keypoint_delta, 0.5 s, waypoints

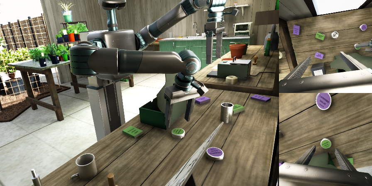R 123 381 680, -10 97 24, -92 0 -38, 84. L 342 180 893, 0 100 0, -61 0 -79, 128. Base. Camera 449, -3 34 94, 100 9 0

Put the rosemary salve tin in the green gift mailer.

R506549499 L501501499500499501499499501 B500500500
